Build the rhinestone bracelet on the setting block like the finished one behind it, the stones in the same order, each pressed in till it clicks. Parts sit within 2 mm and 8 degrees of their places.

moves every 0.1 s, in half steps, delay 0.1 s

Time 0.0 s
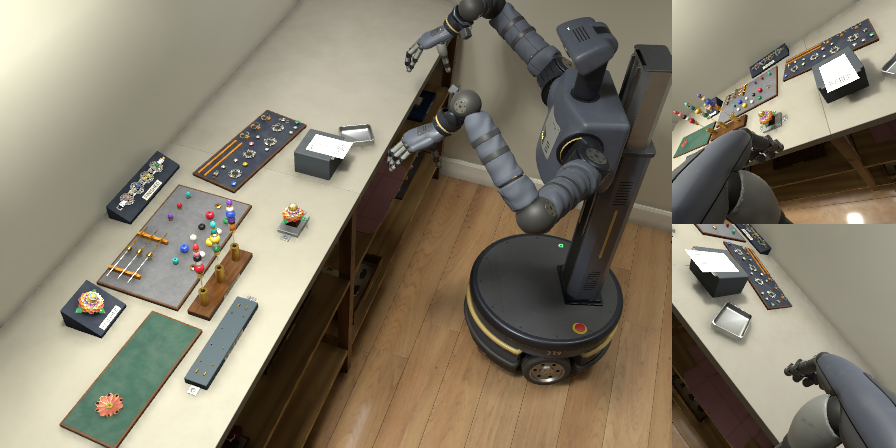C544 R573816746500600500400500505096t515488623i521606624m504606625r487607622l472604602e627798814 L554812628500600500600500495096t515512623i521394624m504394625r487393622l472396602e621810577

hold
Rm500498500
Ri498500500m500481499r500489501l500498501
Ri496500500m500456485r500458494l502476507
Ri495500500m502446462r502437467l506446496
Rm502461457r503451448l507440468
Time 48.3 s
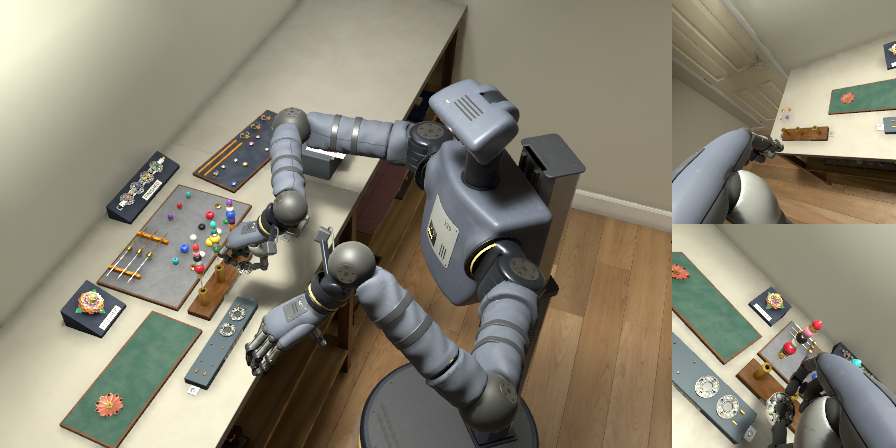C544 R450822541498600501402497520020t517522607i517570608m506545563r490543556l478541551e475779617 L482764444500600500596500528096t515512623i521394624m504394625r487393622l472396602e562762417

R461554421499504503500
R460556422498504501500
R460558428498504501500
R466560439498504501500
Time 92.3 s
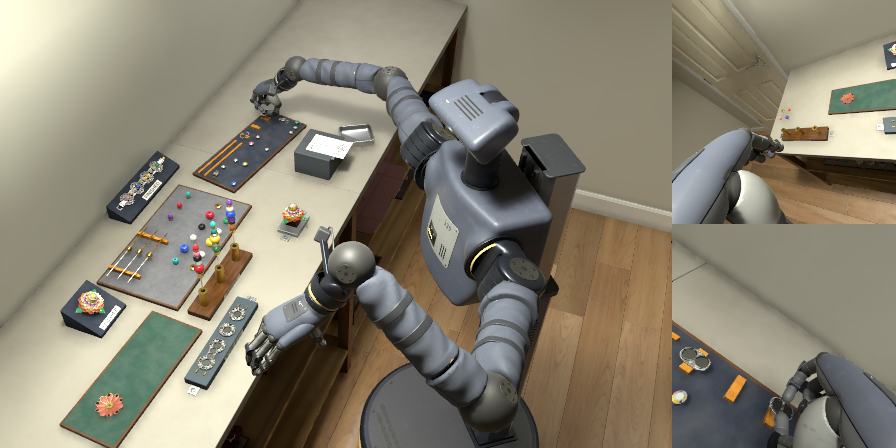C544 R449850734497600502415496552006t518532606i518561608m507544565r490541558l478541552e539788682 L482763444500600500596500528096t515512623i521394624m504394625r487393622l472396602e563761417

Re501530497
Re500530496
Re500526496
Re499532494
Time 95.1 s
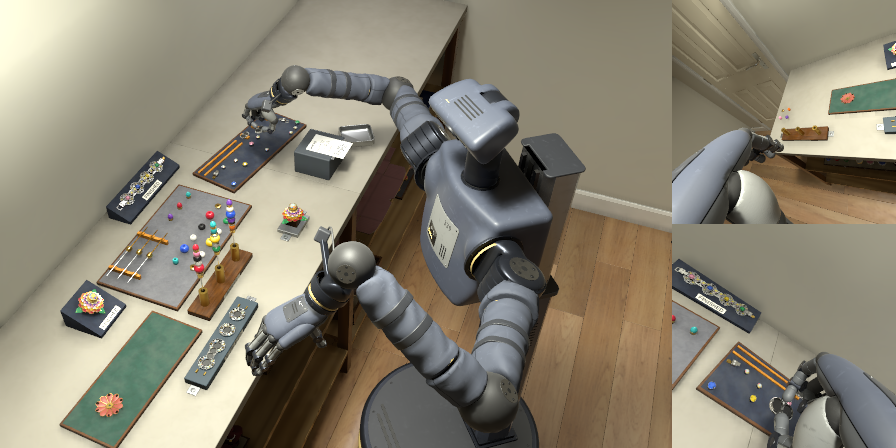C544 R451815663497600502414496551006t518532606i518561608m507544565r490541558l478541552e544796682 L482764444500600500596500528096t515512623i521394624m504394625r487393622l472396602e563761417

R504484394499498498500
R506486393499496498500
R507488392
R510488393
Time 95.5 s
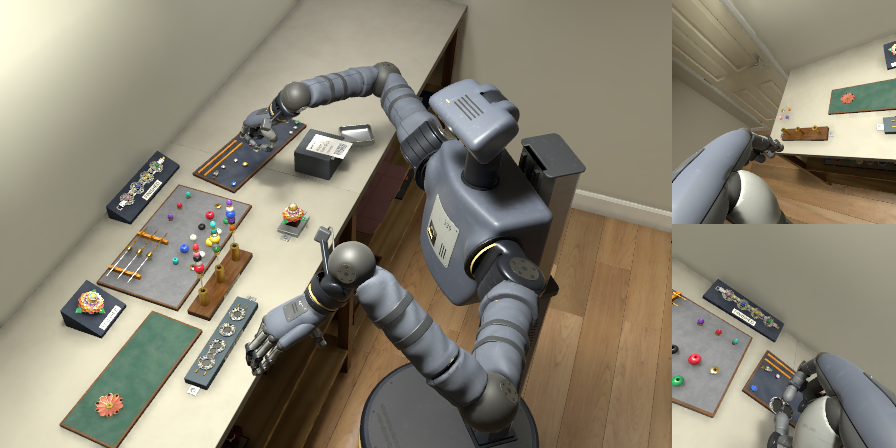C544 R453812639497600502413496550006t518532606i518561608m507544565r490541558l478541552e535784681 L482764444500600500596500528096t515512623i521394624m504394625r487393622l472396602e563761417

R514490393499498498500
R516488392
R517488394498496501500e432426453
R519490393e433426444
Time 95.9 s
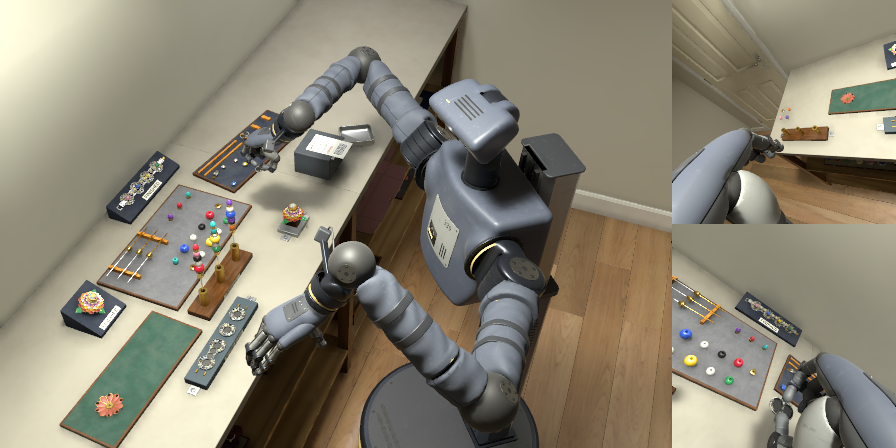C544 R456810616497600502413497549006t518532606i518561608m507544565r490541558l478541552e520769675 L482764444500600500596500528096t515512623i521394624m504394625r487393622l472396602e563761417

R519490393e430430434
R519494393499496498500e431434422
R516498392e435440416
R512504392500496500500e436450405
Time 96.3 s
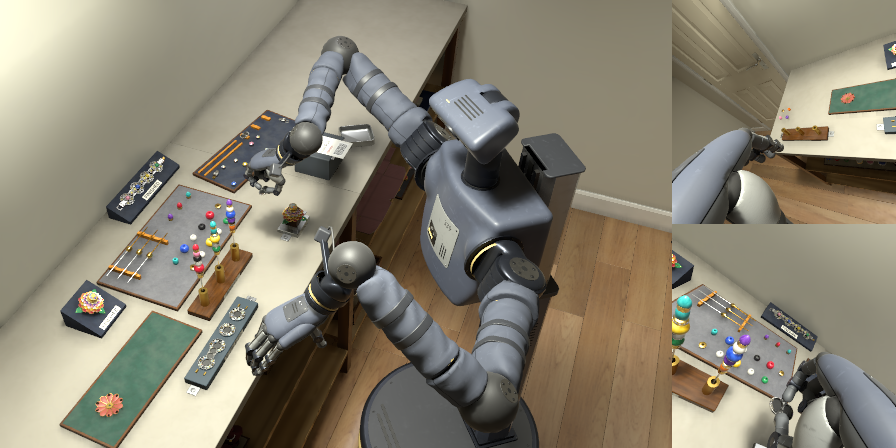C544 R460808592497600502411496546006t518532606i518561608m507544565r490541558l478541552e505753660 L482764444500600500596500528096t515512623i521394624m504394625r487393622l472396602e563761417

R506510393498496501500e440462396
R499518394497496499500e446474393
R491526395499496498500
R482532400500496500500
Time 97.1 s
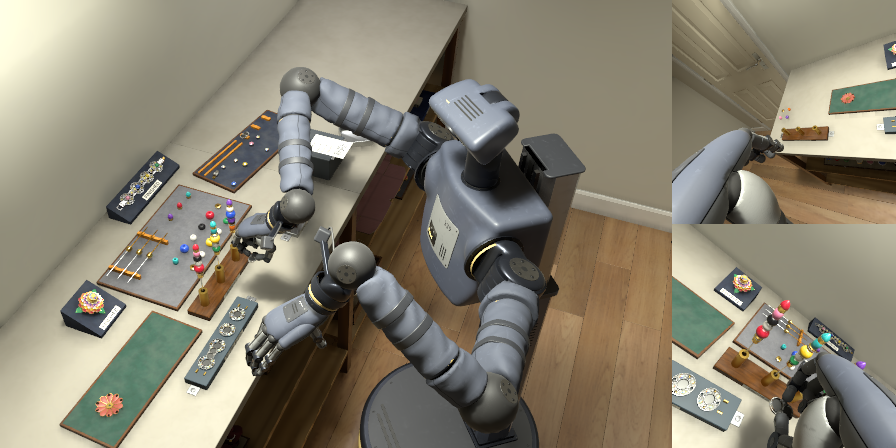C544 R455820547497600502409497542006t518532606i518561608m507544565r490541558l478541552e482747615 L482764443500600500596500528096t515512623i521394624m504394625r487393622l472396602e563761417

R456556419498496501500
R454560424500496500500
R452562430501494502500
R456562437
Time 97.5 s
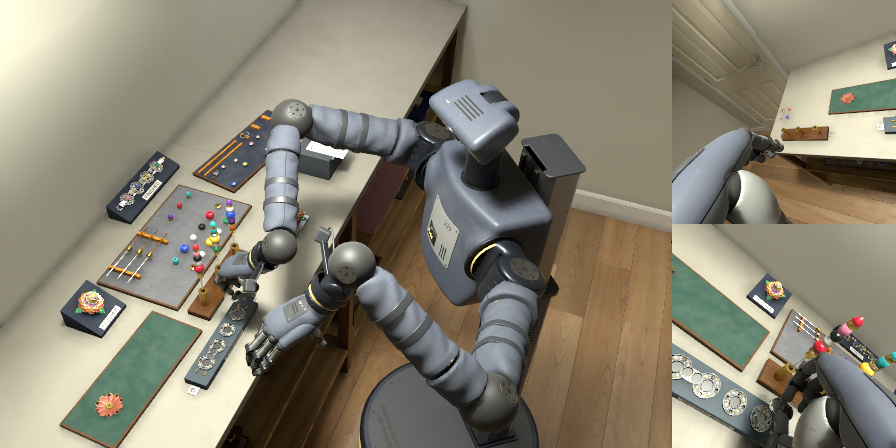C544 R446833529498600502408497539006t518532606i518561608m507544565r490541558l478541552e478756596 L482764443500600500596500528096t515512623i521394624m504394625r487393622l472396602e563761417

R461560448e500546445
R473550467498498501500e501534462
R484534486
R492518497
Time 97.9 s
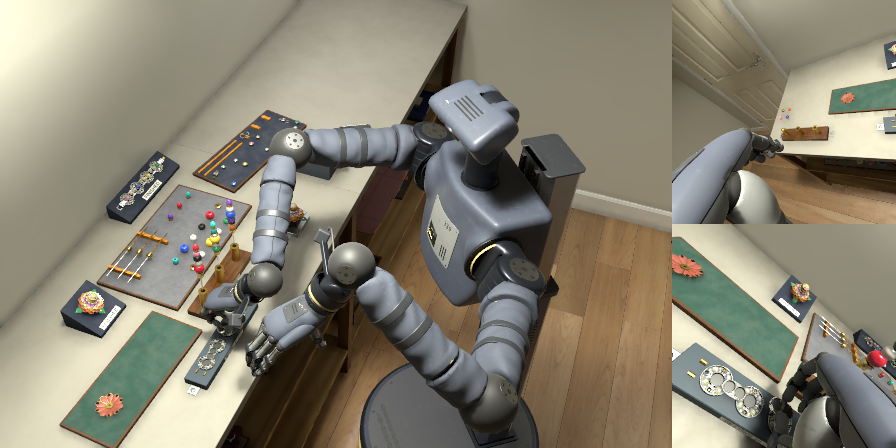C544 R439845519498600502407497537006t518532606i518561608m507544565r490541558l478541552e477766583 L482764443500600500596500528096t515512623i521394624m504394625r487393622l472396602e563762417

hold
hold
hold
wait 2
R499498503
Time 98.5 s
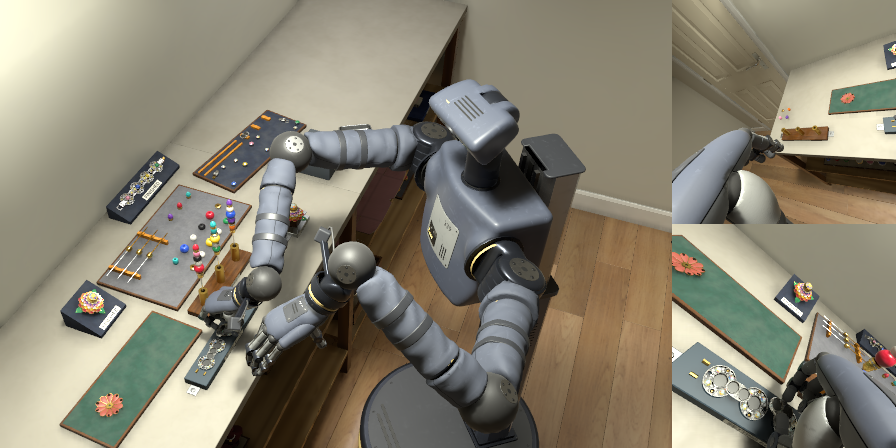C544 R438847519497600501407497537006t518532606i518561608m507544565r490541558l478541552e477768582 L482764443500600500596500528096t515512623i521394624m504394625r487393622l472396602e563762417

Rt499502499i501494497r499501500
hold
hold
R500508500
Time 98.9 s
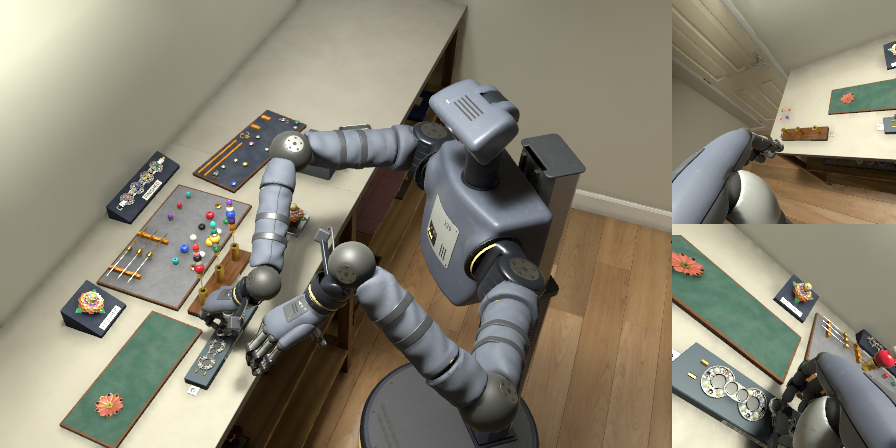C544 R438846519497600501407497537006t517531607i518560608m507544565r490542558l478541552e477768582 L482764443500600500596500528096t515512623i521394624m504394625r487393622l472396602e563762417

R500518500e496522502
R502524499e496530500
R501522502e496526502
R500516500
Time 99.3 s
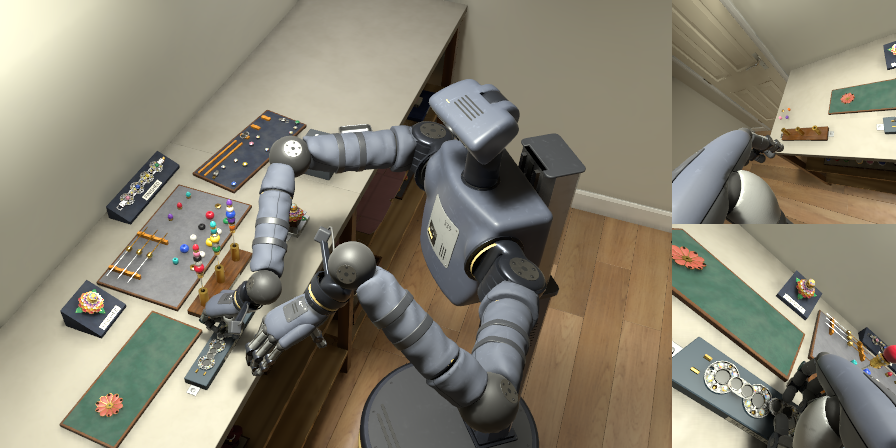C544 R438850519497600502407497537006t517531607i518560608m507544565r490542558l478541552e477771582 L482764443500600500596500528096t515512623i521394624m504394625r487393622l472396602e563761417

R500512500
hold
hold
hold
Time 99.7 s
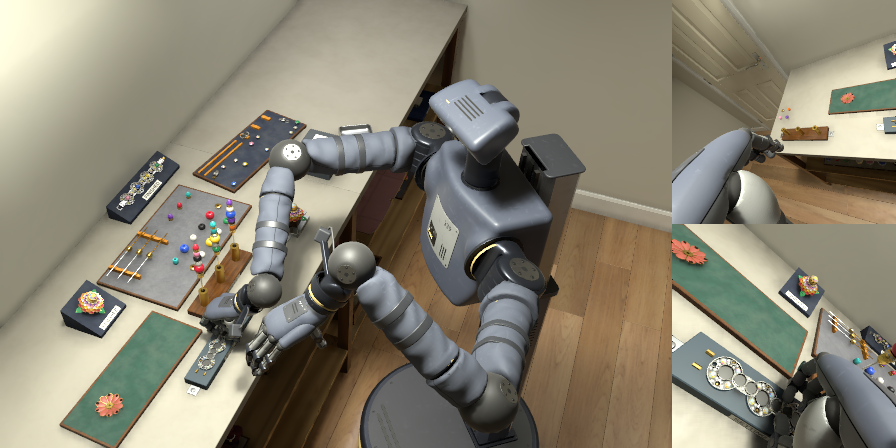C544 R438852519497600501407497537006t517531607i518560608m507544565r490542558l478541552e477774582 L482764443500600500596500528096t515512623i521394624m504394625r487393622l472396602e563762417

hold
Rt500502499i500498499
Rt501500500i500499500
Rt500498500i500502500
Rt500497500i500503500
Rt499494501i499507500m500500501r500500501l500500501
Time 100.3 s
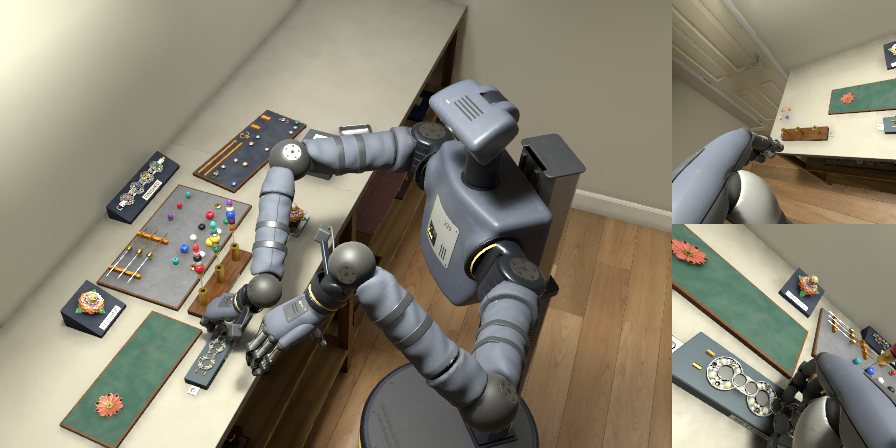C544 R438852519497600501407497537006t518531607i518560608m507544565r490542558l478541552e477774582 L482764443500600500596500528096t515512623i521394624m504394625r487393622l472396602e563762417

Rt499497500m500499505r500500503
Rt500499499m500500506r500500504l501498505
Rm500500506r500500504
R500496500m500500504r500500502l500500503
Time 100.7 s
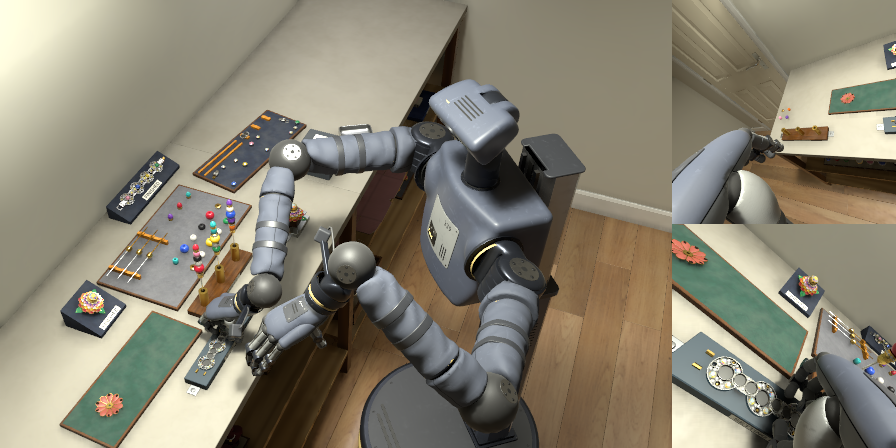C544 R438852519497600501407497537014t517526607i517567608m507543569r490542560l478540554e477774582 L482764443500600500596500528096t515512623i521394624m504394625r487393622l472396602e563762417

R500490500r500500502l500500503
R502480504m499500502r500500502l500500502
R506468508
R518456518m500500501r500499501l501500501
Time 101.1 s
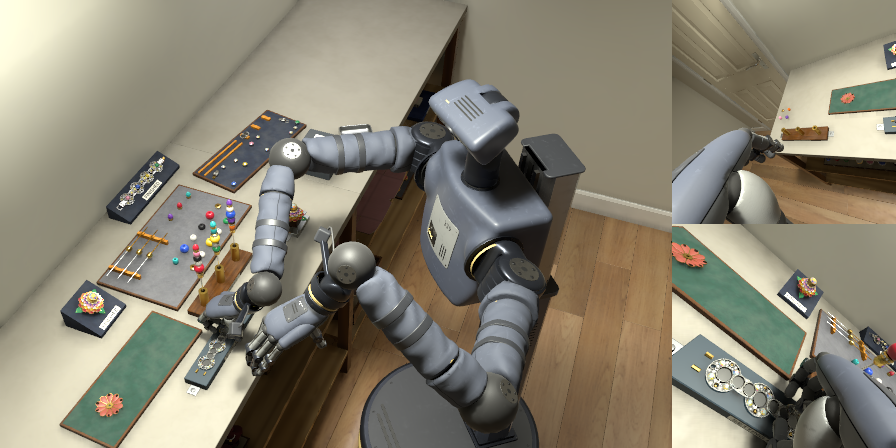C544 R438850519497600501407497537014t517527607i517567608m506543573r490542564l478539559e476773583 L482764443500600500596500528096t515512623i521394624m504394625r487393622l472396602e563762417

R533444535500502500500r500499501
R544436550500504500500e500448555
R555436562500504500500r500499501e504444563
R557440572500504500500
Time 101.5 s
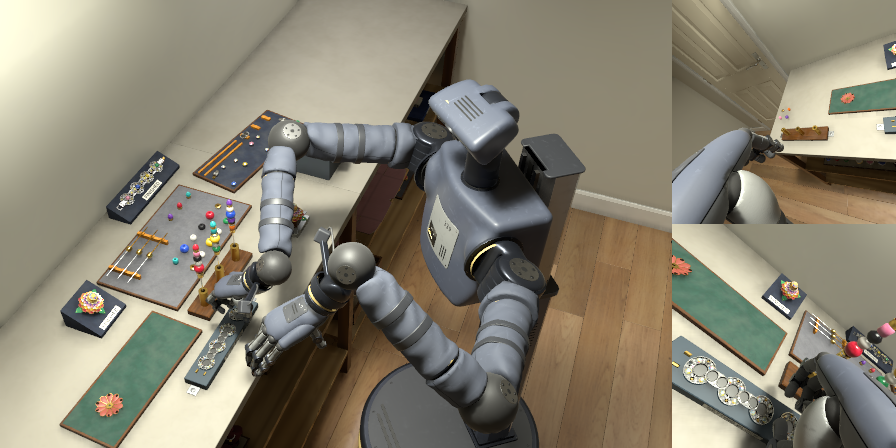C544 R445839526497600501408497538014t517527606i517567608m506543574r490541565l479539559e476764592 L482764443500600500596500528096t515512623i521394624m504394625r487393622l472396602e563762417

R556444577502506499500
R552450584502506499500
R548458590
R540464596501504497500e525472592
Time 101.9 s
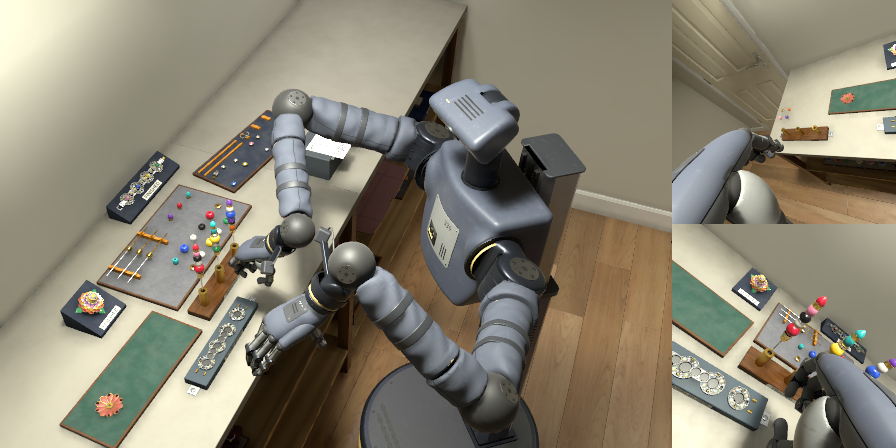C544 R457826542496600501409496542014t517527606i517567608m506543574r490540566l479539559e478755608 L482764443500600500596500528096t515512623i521394624m504394625r487393622l472396602e563761417

R529470601501506497500e532478598
R516478606502506499500e536494605
R504486609502504499500e543506610
R494492610500504500500e552514611
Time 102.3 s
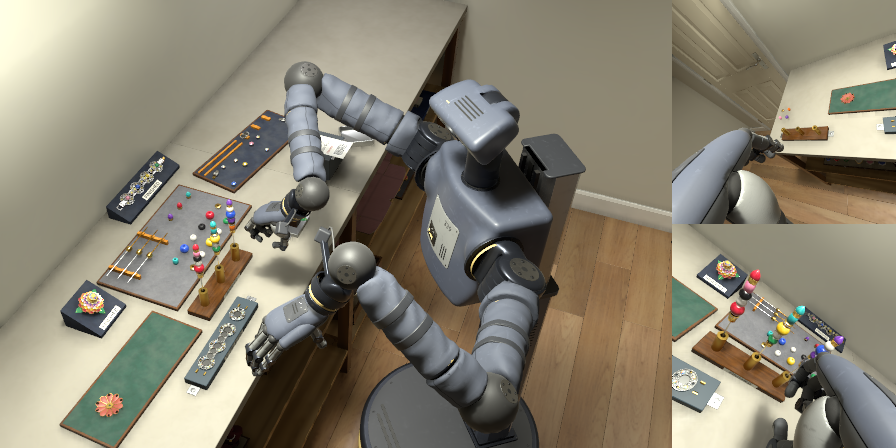C544 R463820564496600501411496544014t517527606i517567608m506543574r490540566l479539560e485751630 L482764443500600500596500528096t515512623i521394624m504394625r487393622l472396602e563762417

R486500609500504500500
R481502607502504499500
R476502605502504499500
R473504604500504500500
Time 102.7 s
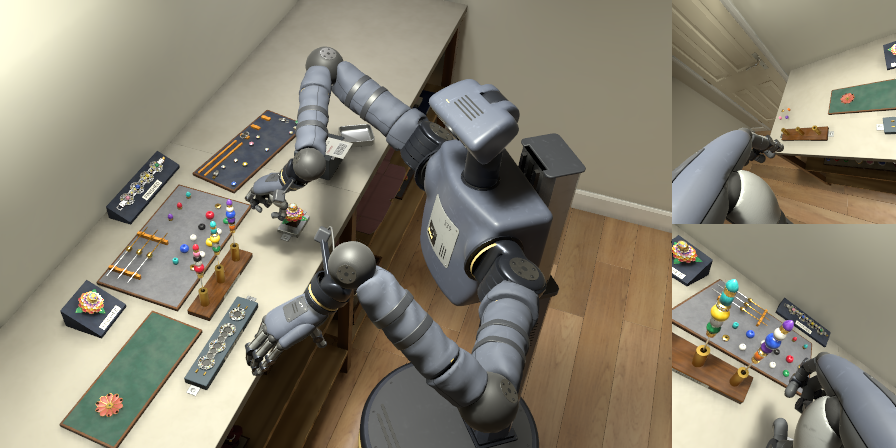C544 R460819588497600501412496547014t517527606i517567608m506543574r490540566l479539560e497757654 L482764444500600500596500528096t515512623i521394624m504394625r487393622l472396602e563762417

R471504605500504500500e576544574
R472502607
R471500605501504502500
R473500604
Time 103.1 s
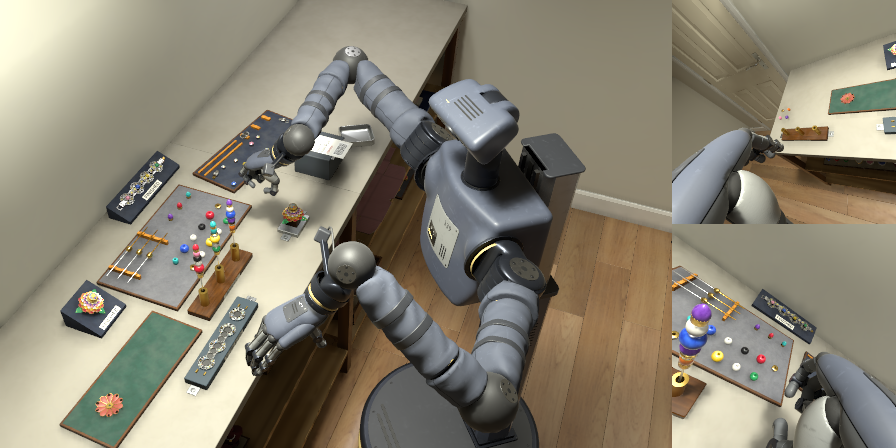C544 R454820611497600501413497549014t517527606i517567608m506543574r490540566l479539560e514768671 L482764444500600500596500528096t515512623i521394624m504394625r487393622l472396602e563762417

R474498606
R474498606502502499500
R477498607
R478502606501502502500
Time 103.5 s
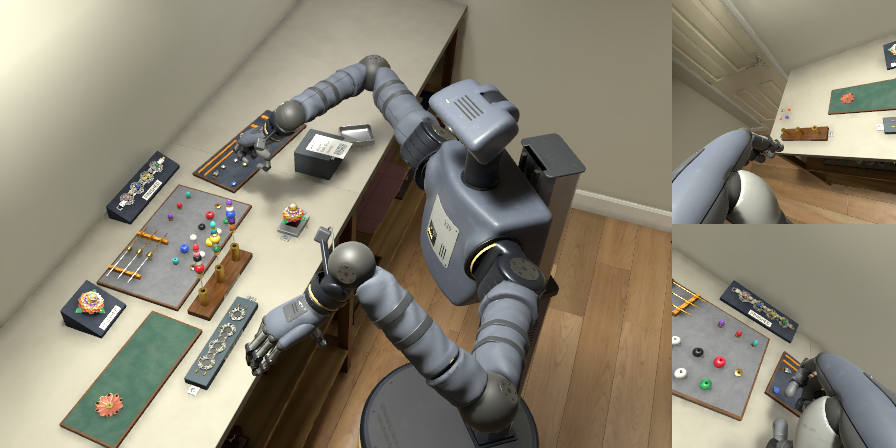C544 R448819635497600501414497551014t517527606i517567608m506543574r490540566l479539560e528779679 L482764444500600500596500528096t515512623i521394624m504394625r487393622l472396602e563762417

R477504607501502502500
R478506606e529530504
R478510606500502500500
R478514604
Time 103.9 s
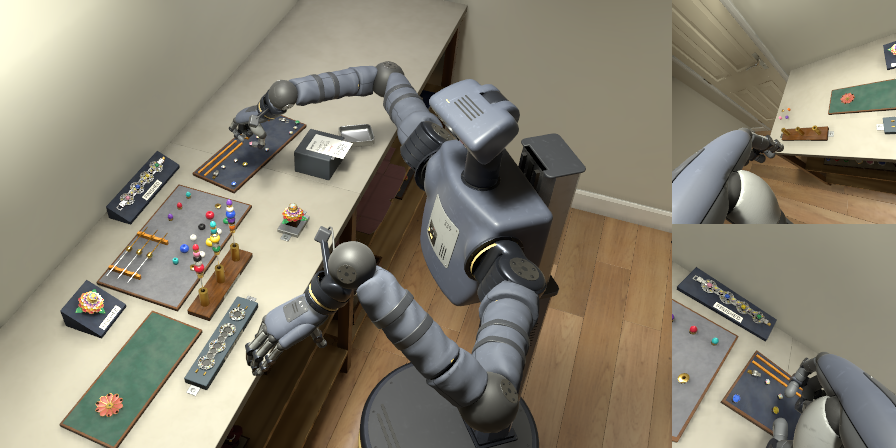C544 R443820658498600502414497552014t517527606i517567608m506543574r490540566l479539560e537786682 L482764444500600500596500528096t515512623i521394624m504394625r487393622l472396602e563762417

R482522604
R483528602
R483534602501502502500
R483542597e497500499
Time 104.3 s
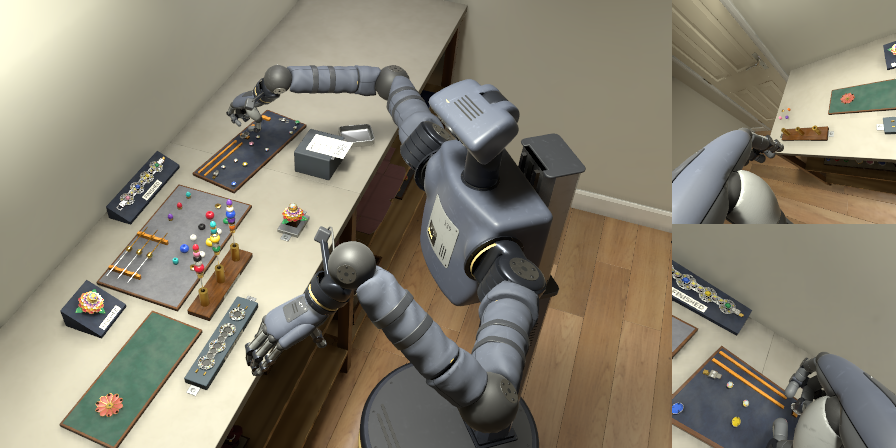C544 R439825682498600501415497552014t517527606i517567608m506543574r490540566l479539560e540788682 L482764444500600500596500528096t515512623i521394624m504394625r487393622l472396602e563762417

R484550595e492502497
R486554585e486488498
R487558573e479476497
R491556554e476478496
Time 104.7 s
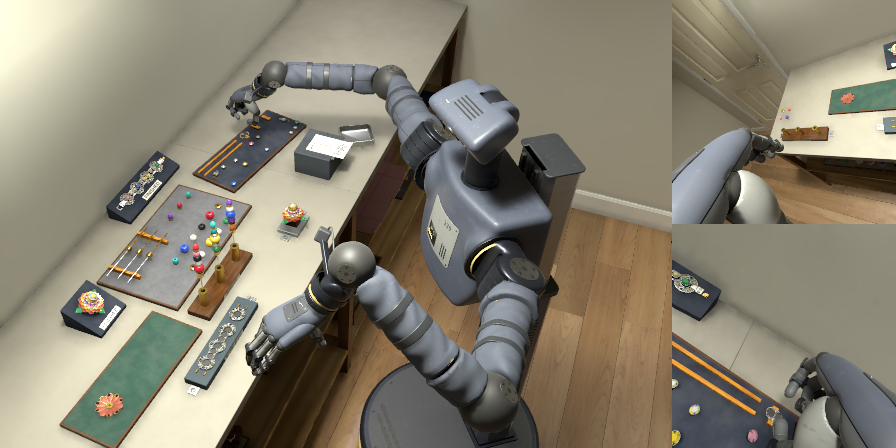C544 R436835702497600501415497553014t517527606i517567608m506543574r490540566l479539560e538787682 L482764444500600500596500528096t515512623i521394624m504394625r487393622l472396602e563762417

R494544529e482486495
R496528511
hold
R502502499
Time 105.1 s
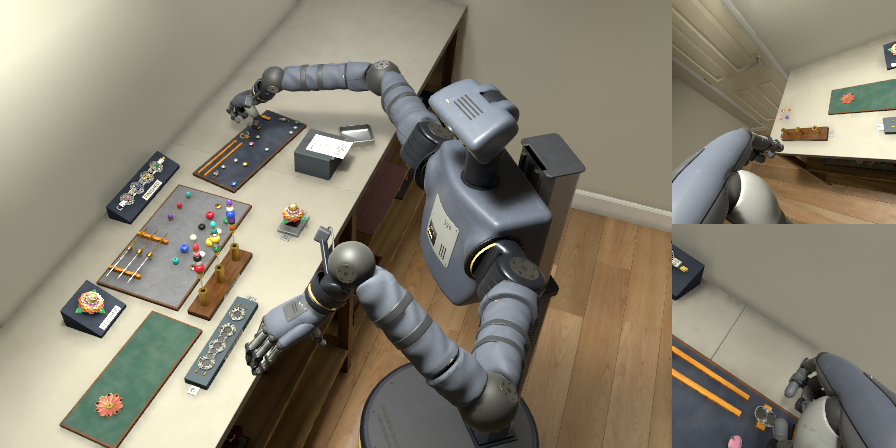C544 R434845711497600501415497553014t517527606i517567608m506543574r490540566l479539560e534783681 L482764444500600500596500528096t515512623i521394624m504394625r487393622l472396602e563761417

hold
hold
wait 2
R499500498
hold
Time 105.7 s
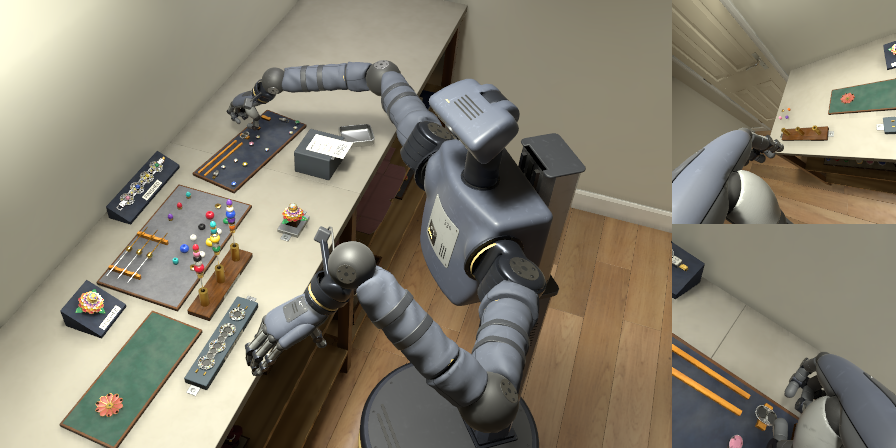C544 R434845710497600501415497553014t517527606i517567608m506543574r490540566l479539560e534783681 L482764444500600500596500528096t515512623i521394624m504394625r487393622l472396602e563761417

hold
hold
R500514500
R500528500
R502534499
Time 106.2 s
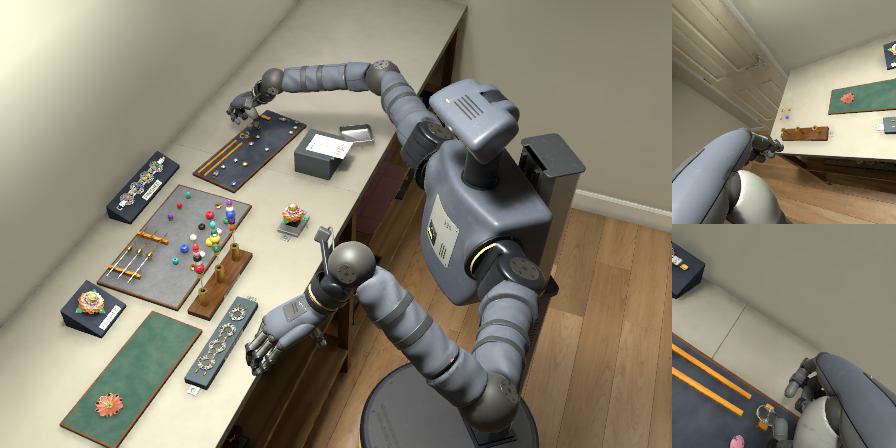C544 R434847710497600501415497553014t517527606i517567608m506543574r490540566l479539560e534783681 L482764444500600500596500528096t515512623i521394624m504394625r487393622l472396602e563761417

R501530497
R500524500
R500516500
R500508500
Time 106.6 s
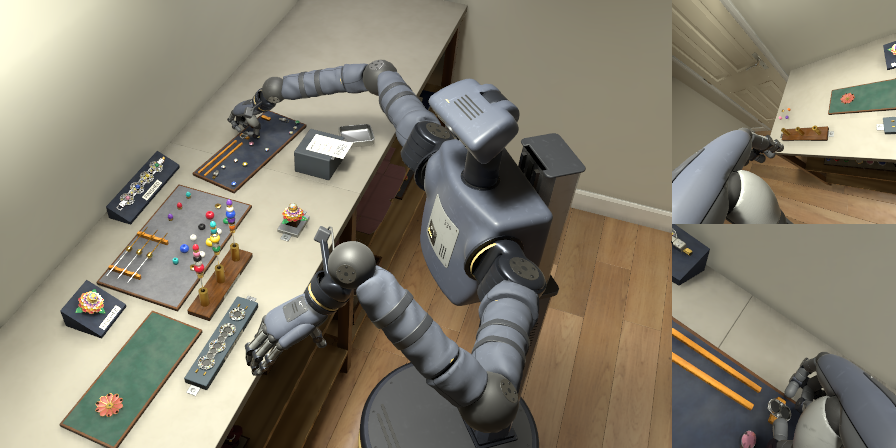C544 R434853710497600502415497553014t517527606i517567608m506543574r490540566l479539560e532782680 L482764444500600500596500528096t515512623i521394624m504394625r487393622l472396602e563761417

hold
hold
Rt500505500i501495500
hold
Ri500495500
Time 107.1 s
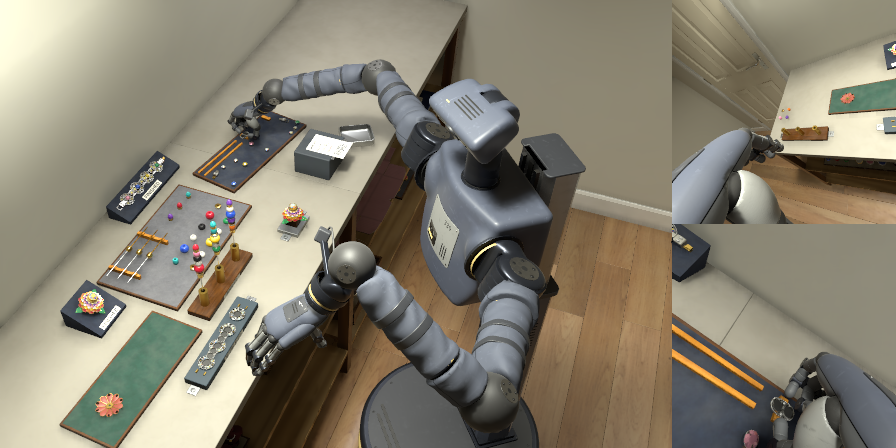C544 R434854710497600502415497553012t517528606i517566608m506543574r490540566l479539560e531782680 L482764444500600500596500528096t515512623i521394624m504394625r487393622l472396602e563761417

Ri500500499
Rt500501500
Rt500502500
Rt500502500
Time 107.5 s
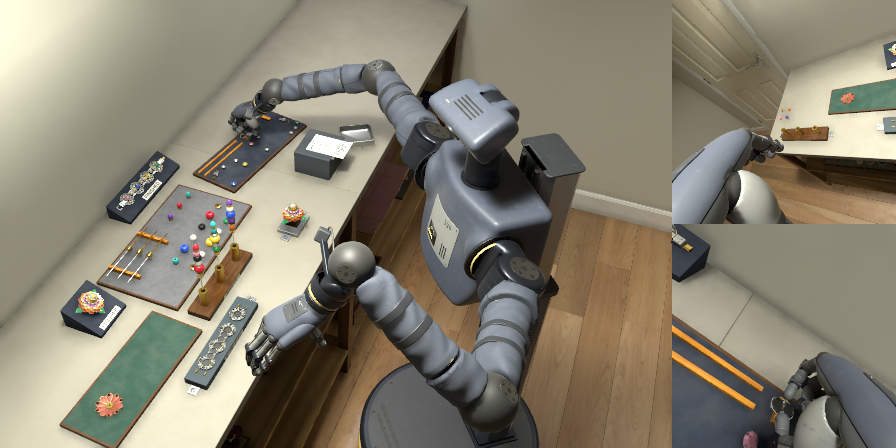C544 R434854710497600501415497553007t517532606i518565608m506543574r490540566l479539560e531782680 L482764444500600500596500528096t515512623i521394624m504394625r487393622l472396602e563761417

Rt500503500
hold
hold
Rt500501500
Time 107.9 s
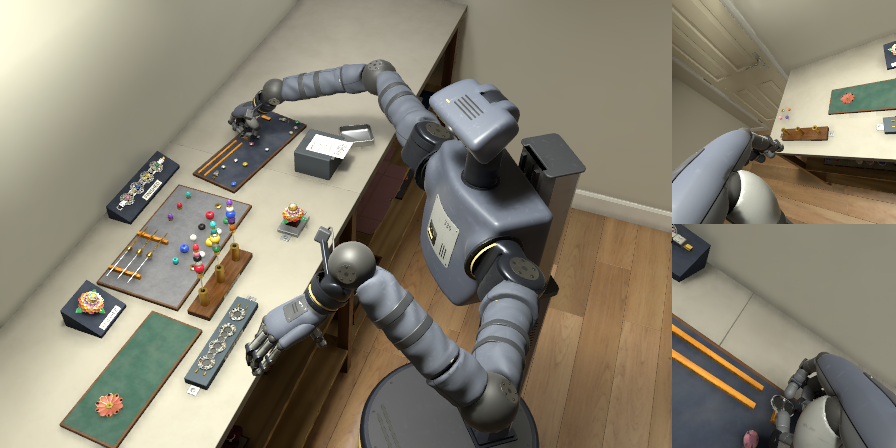C544 R434854710497600502415497553004t517535606i518565608m506543574r490540566l479539560e531782680 L482764444500600500596500528096t515512623i521394624m504394625r487393622l472396602e563761417

Rt500501500
Rt500498500
Rt500499499i500497499m500500499r500500499l500500499
Rt501501499i501496499m500500497r500500497l500500497
hold
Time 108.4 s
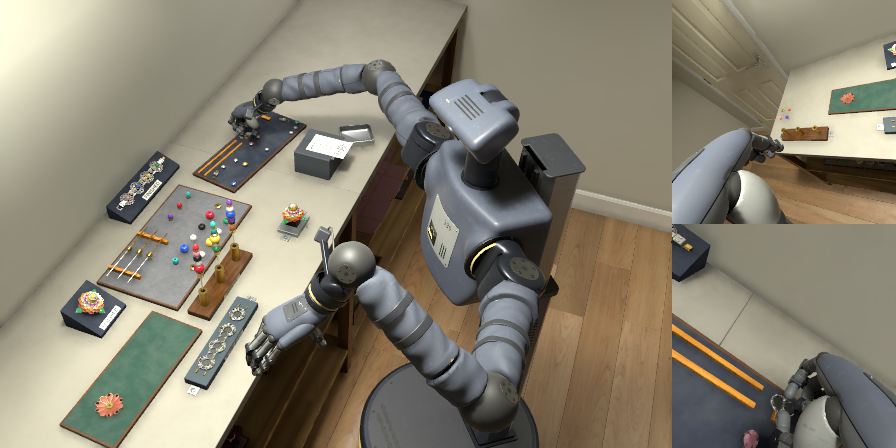C544 R434854710497600501415497553004t517534606i518564607m506543574r490540565l479539559e531782680 L482764444500600500596500528096t515512623i521394624m504394625r487393622l472396602e563761417

Rm500500497r500500497l501500497
Ri500497499m500500497r500500497
Rt500503499m500500497l500501498
Rm500500497r500500497l500500498
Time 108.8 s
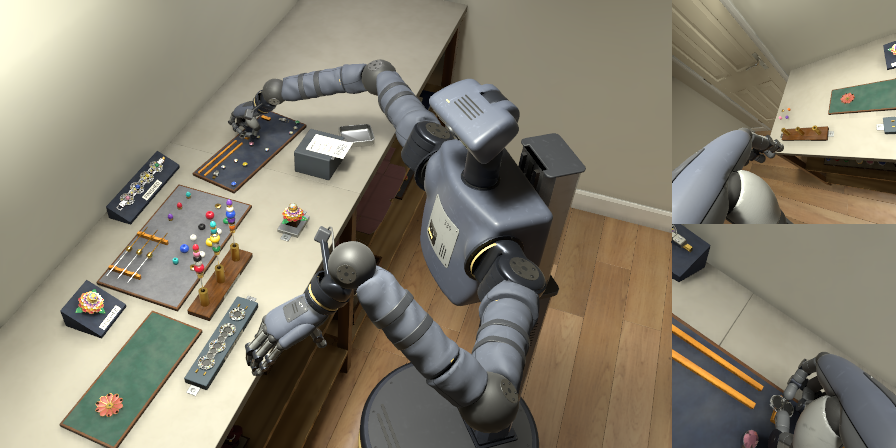C544 R434854710497600502415497553004t518534606i518564607m506543569r490540561l479539555e531782680 L482764444500600500596500528096t515512623i521394624m504394625r487393622l472396602e563761417

Rm500500497l500501498
Rm500500497r500501498l500501498
Rm500501498
R500498500
R500492500m500501499r500501499
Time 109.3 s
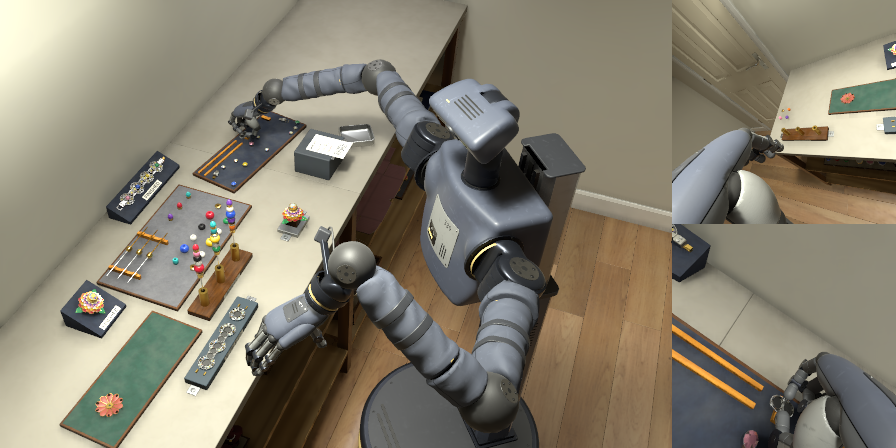C544 R434854710497600502415497553004t518534606i518564608m507544565r490541558l478541553e531782680 L482764444500600500596500528096t515512623i521394624m504394625r487393622l472396602e563761417

R501482497
R503470492
R505456478
R508440456
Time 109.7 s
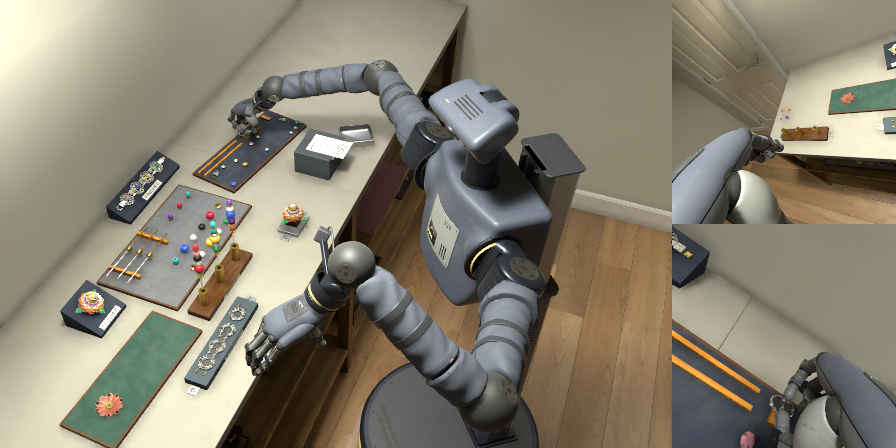C544 R434850709497600502415497553005t518534606i518564608m506545565r490542558l478541552e533783681 L482764444500600500596500528096t515512623i521394624m504394625r487393622l472396602e563761417

R510432437
R513434422
R515440412
R516446405
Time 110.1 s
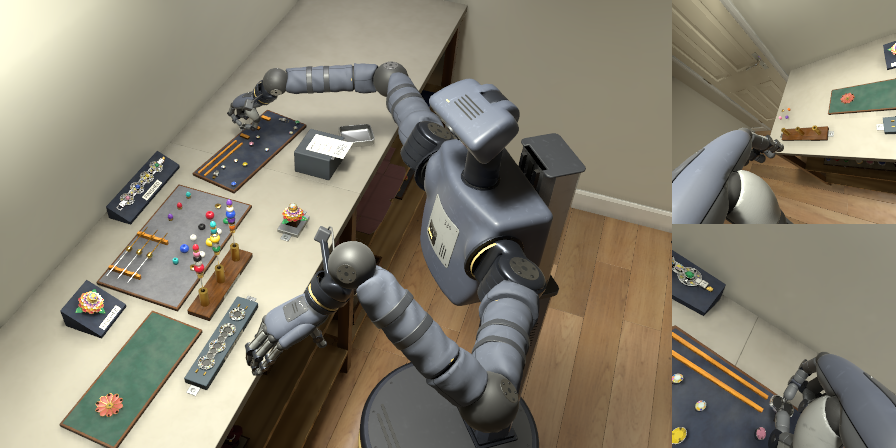C544 R437837697496600502415496553005t518534606i518564608m506545565r490542558l478541552e540785682 L482764444500600500596500528096t515512623i521394624m504394625r487393622l472396602e563761417

R516454401
R517462398499498498500
R516468396
R517476394
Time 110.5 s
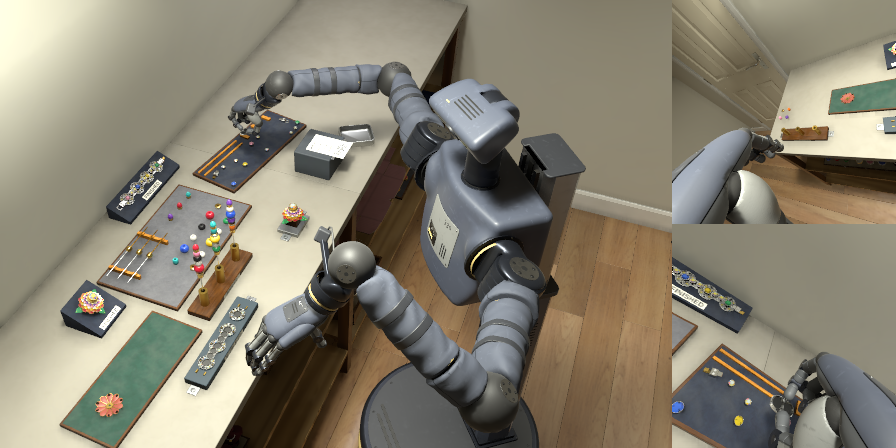C544 R440826676496600502415496553005t518534606i518564608m506545564r490542558l478541552e541785683 L482764444500600500596500528096t515512623i521394624m504394625r487393622l472396602e563761417

R516484392499498498500
R517488394
R519494393499498498500
R521498392500498500500
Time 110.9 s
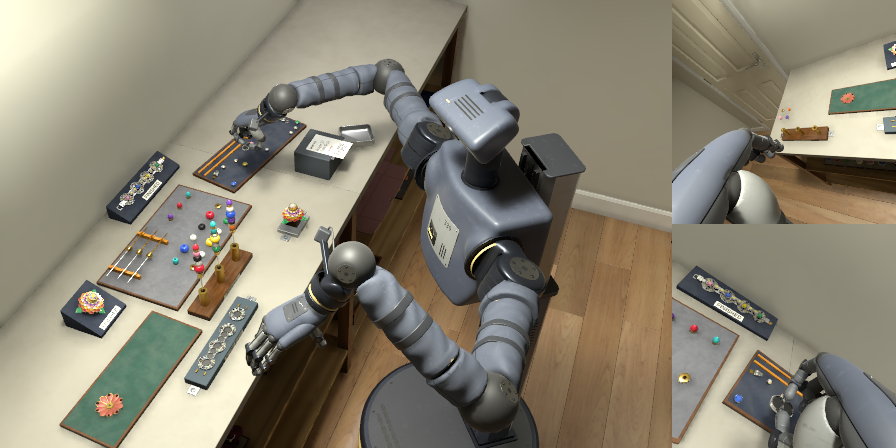C544 R444822652497600502415496552005t518534606i518564608m506545564r490542558l478541552e536782681 L482764444500600500596500528096t515512623i521394624m504394625r487393622l472396602e563761417

R521500392500498500500
R523500391499496498500
R523500393e436466469
R526500394499498498500
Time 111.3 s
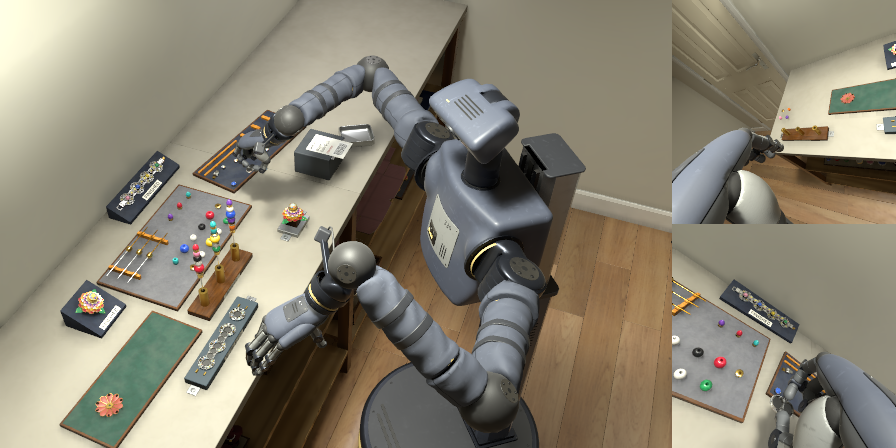C544 R449822629496600502414496550005t518534606i518564608m506545564r490542558l478541552e524777678 L482764444500600500596500528096t515512623i521394624m504394625r487393622l472396602e563761417

R527496396500496500500
R531496396e427456447
R531494396499496498500
R530492397
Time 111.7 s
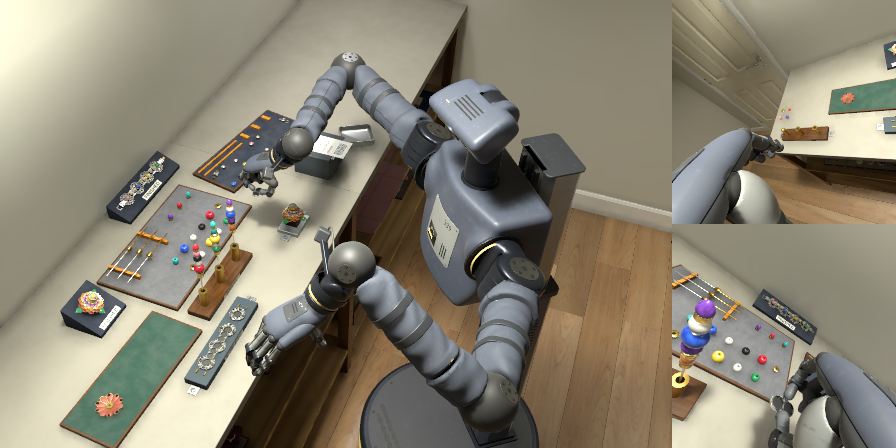C544 R455821605497600502413496548005t518534606i518564608m506545564r490542558l478541552e508769668 L482764444500600500596500528096t515512623i521394624m504394625r487393622l472396602e563762417

R528494393500496500500
R525496392500496500500e428464406
R519498393499496498500e436468400
R510504393499496498500e443480397
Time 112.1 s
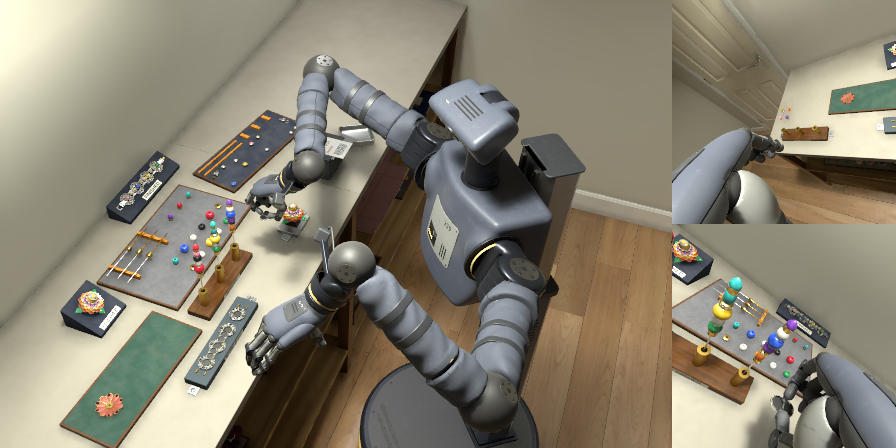C544 R461820582496600502411496546005t518534606i518564608m506545564r490542558l478541552e492760649 L482764444500600500596500528096t515512623i521394624m504394625r487393622l472396602e563761417

R499514394498494501500e451492395
R488524397498494501500
R472532402
R461542410500496500500
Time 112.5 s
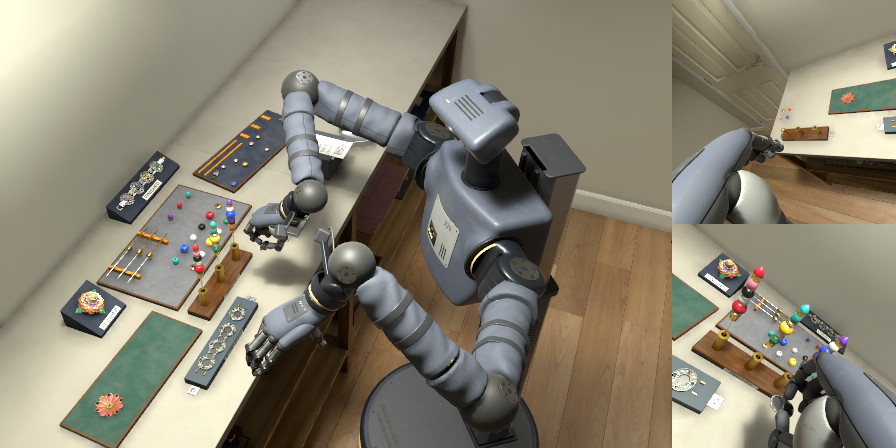C544 R461823559497600502410496543005t518534606i518564608m506545564r490542558l478541552e481758625 L482764443500600500596500528096t515512623i521394624m504394625r487393622l472396602e563761417

R453550416500494500500
R447556423498494501500e485528429
R448558434498494501500
R451560446e492548451
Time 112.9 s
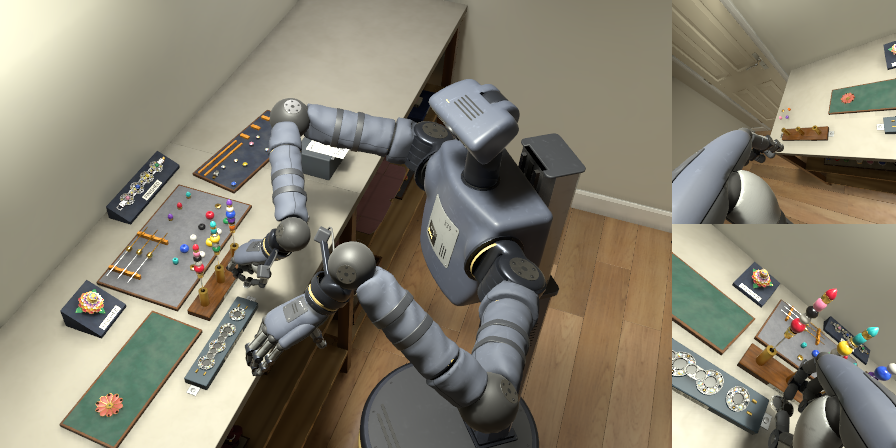C544 R452833540497600502408497540005t518534606i518564608m506545564r490542558l478541552e476764606 L482764443500600500596500528096t515512623i521394624m504394625r487393622l472396602e563761417

R460556464e494550465
R475544481498498501500
R488528493
hold
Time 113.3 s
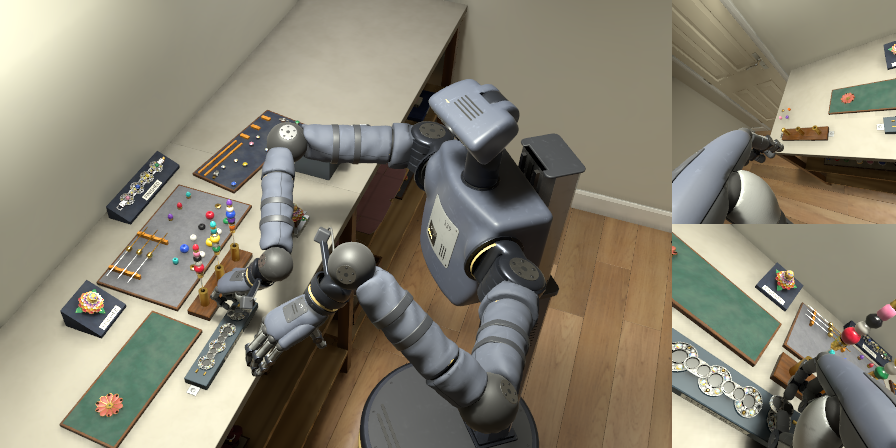C544 R444845531497600502408497538005t518534606i518564608m506545564r490542558l478541552e474773597 L482764443500600500596500528096t515512623i521394624m504394625r487393622l472396602e563761417

hold
hold
hold
Rt499503498r500501499
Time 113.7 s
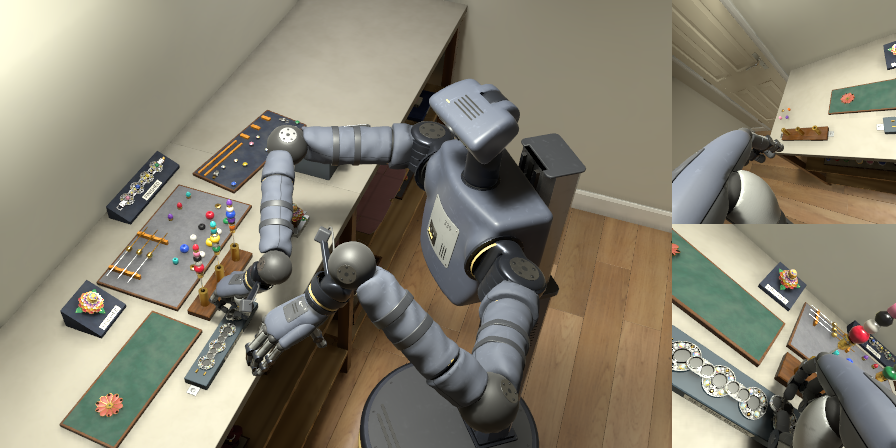C544 R443847530497600501407497538005t518534606i518564608m506545564r490542558l478541552e474775597 L482764443500600500596500528096t515512623i521394624m504394625r487393622l472396602e563761417

R499500503
hold
hold
hold
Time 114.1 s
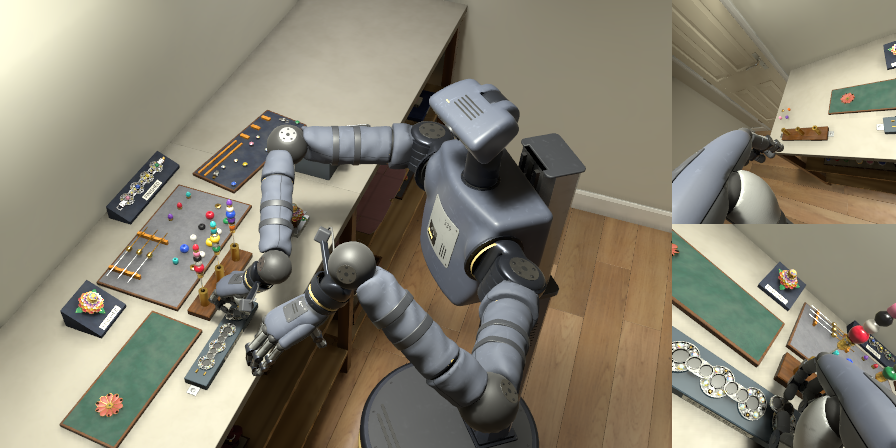C544 R443847531497600501407497538005t517534606i518564608m506545564r490542557l478541552e474774597 L482764443500600500596500528096t515512623i521394624m504394625r487393622l472396602e563761417

R502508499
R504518498
R504522498
R502522499
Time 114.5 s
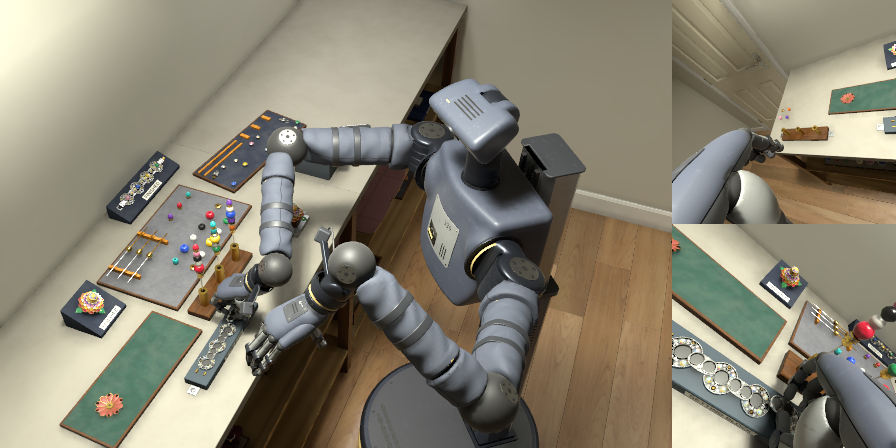C544 R443849530497600501407497538005t517534606i518564608m506545564r490543557l478541552e474776597 L482764443500600500596500528096t515512623i521394624m504394625r487393622l472396602e563761417

R500518500
R500512500
hold
hold
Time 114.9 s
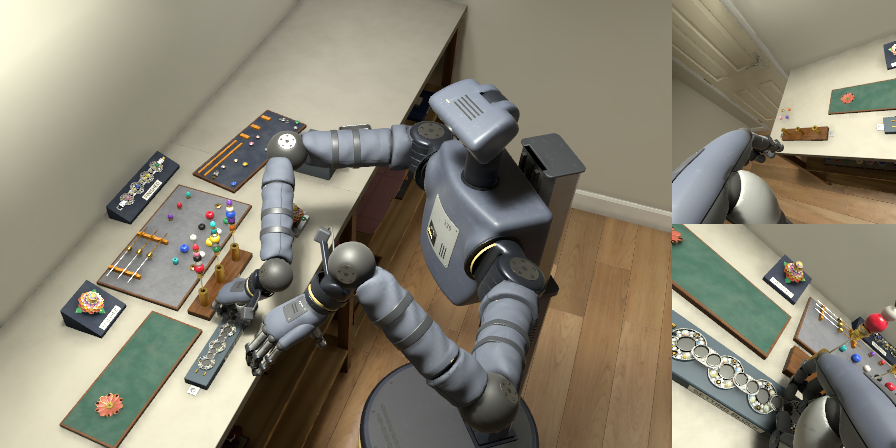C544 R444853530497600501407497538005t517534606i518564608m506545564r490543557l478541552e474778596 L482764443500600500596500528096t515512623i521394624m504394625r487393622l472396602e563761417

hold
Rt500501499i500498499
Rt501500500i500499500
Rt500498500i500502500
